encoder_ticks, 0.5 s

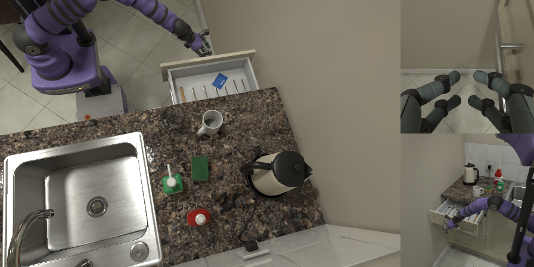R joints -97 57 -12 79 50 11 46, 54 738 36, -1 60 -80, 100 2 0, 17, tips 19 -16 146, 18 16 147, -18 8 145, -18 -17 146. Torso joints 493. Camera 795 459 1060, -27 13 -95, 22 97 7
941,2699,1913,2948,2618,2169,2573,17,19,-16,146,18,16,147,-18,8,145,-18,-17,146,493

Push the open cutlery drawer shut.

1050,2705,1957,2977,2647,2092,2557,17,19,-16,146,18,17,147,-18,22,148,-18,-16,146,492
